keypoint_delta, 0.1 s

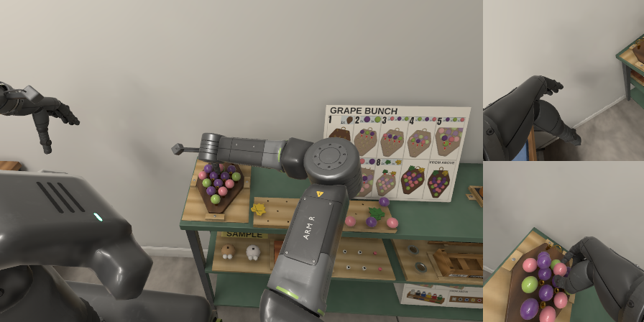R -89 629 627, 0 100 9, 6 -9 99, 14, tips 15 27 124, 15 68 126, 6 44 66, -10 42 59, -21 41 54. L -479 424 549, 0 100 0, -11 0 -99, 96, tips 15 12 123, 21 -106 124, 4 -106 125, -13 -107 122, -28 -104 102. Base. Camera 714, -2 70 72, 100 2 0

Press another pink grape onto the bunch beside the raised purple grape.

R501503500500499513498501486t500507498i501492498m500500500r500499500l501499501 L500500500499501500499501500 B500500500
